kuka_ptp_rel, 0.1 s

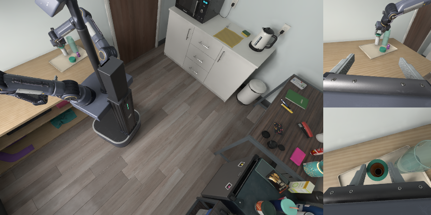R joints 13 60 32 82 81 -55 94, 666 -200 135, 52 -28 -81, -48 -88 0, 52. L joints 44 29 -1 141 86 64 1, 362 175 221, 64 -74 -20, -75 -66 8, 110. Torso joints 540. Base. Camera -665 452 1186, 15 -46 -88, -88 -47 10

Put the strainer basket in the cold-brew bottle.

R: PTP_REL {A1 0.48, A2 -2.27, A3 1.24, A4 0.74, A5 1.81, A6 0.40, A7 -3.58}
R: GRIP(42.7)
